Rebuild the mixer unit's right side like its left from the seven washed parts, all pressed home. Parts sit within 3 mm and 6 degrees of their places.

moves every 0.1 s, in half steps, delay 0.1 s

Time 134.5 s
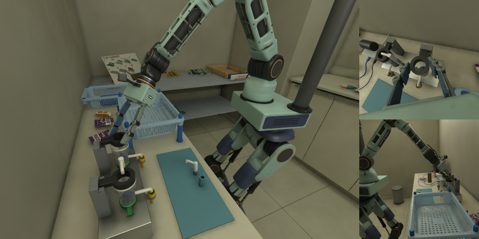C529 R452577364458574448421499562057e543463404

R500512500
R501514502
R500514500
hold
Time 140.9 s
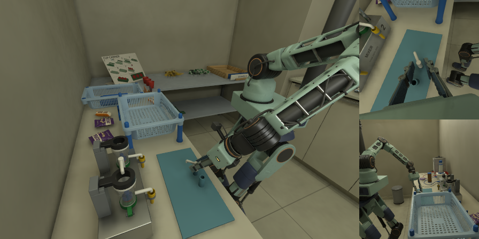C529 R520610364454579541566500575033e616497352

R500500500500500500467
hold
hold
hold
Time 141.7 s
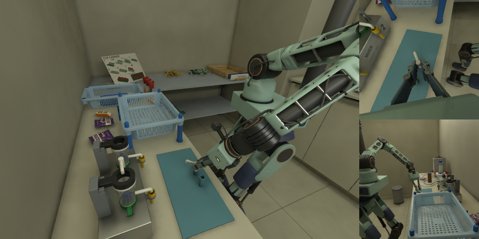C529 R520610364454579541566500575013e616497352

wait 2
R498474501e507486508
R494448502500498500500e509466518
R483430507500484500500e507444529
R469426510500468500500e507432540
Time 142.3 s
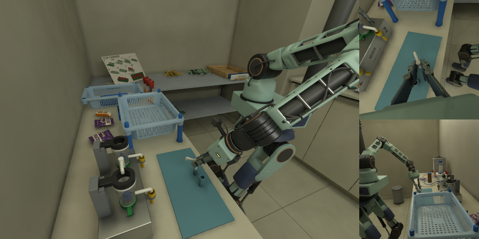C529 R518601365453579538563500578013e617490355

R459432512501458502500
R453444512501452502500
R452456508501450504500
R452462510501452504500
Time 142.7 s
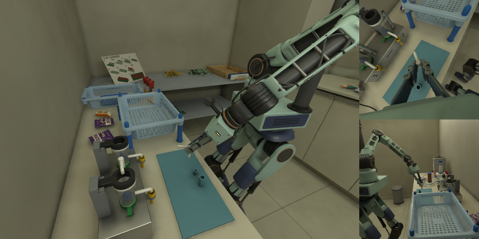C529 R508588368442579520532500595013e613474365

R454466509501452502500
R455470511501450502500
R459474510501452502500
R461474509499452503500
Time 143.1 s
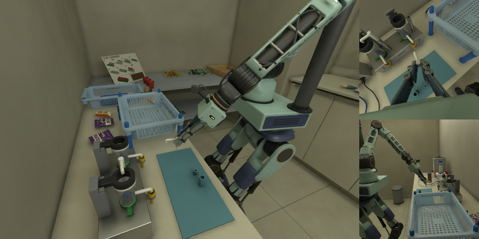C529 R500582370438578501501500600013e601461376

R459476510499450503500
R459478510498450501500
R458478508498452501500
R458476508498452501500e421472584
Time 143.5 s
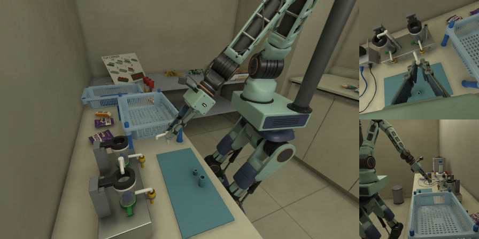C529 R491577372440577478465500594013e581451394

R458476508499450503500
R461480509498450501500
R458480512500450500500
R458482514500452500500
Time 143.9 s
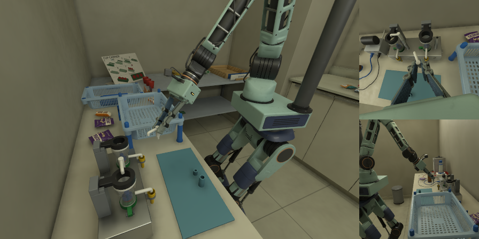C529 R482572373452576456433500574013e568450405

R458484512500450500500
R458486512498450501500
R455486511498450501500
R452486510498452501500
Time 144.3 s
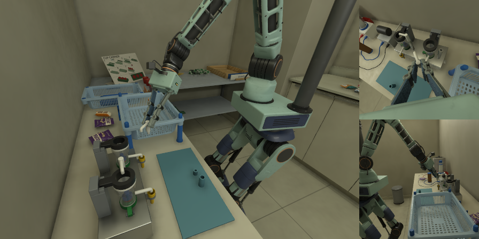C529 R472568376473575440409500541013e553456405

R450486509498450501500
R447488508498452501500
R443492507496454501500
R439498504496456501500
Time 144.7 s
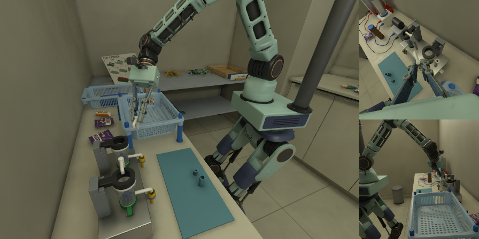C529 R462566377494575434400501510013e535468405

R445504502496464501500
R454510498498472501500
R466512494498482501500
R474514493498488501500
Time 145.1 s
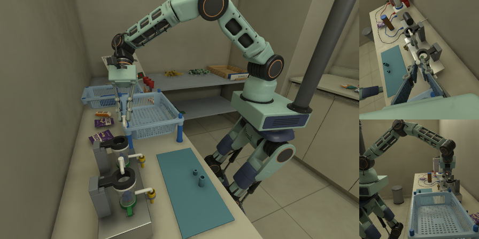C529 R450567378513574434402501482013e521483408

R480514493
R484512493
R488510496
R493508498
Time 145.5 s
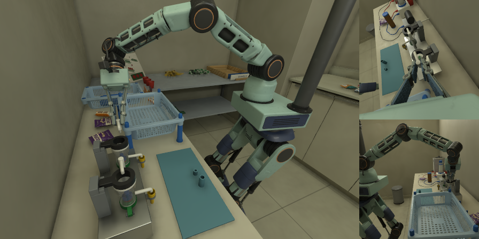C529 R447570377514574434402501480013e518488409

R496504500
hold
R499500498
hold
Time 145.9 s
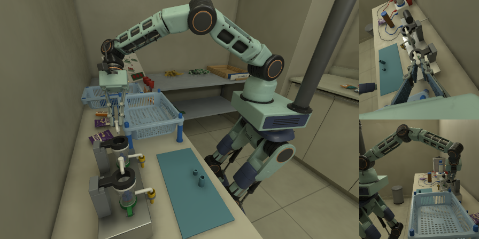C529 R446571376514574434402500480013e518489409

hold
hold
R499510498501500502500
R500520496501502504500
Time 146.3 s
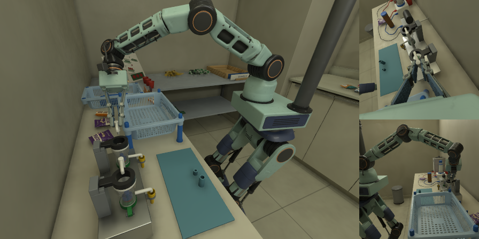C529 R446572376513574434402500480013e518489409

R500522496
R500516500
R501516502
R500516500
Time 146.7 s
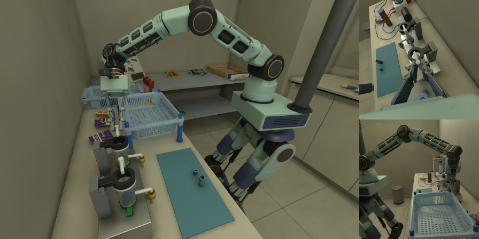C529 R446576376512574434402499481013e517490408

R500514500
R498512501
R500508500
R500504500
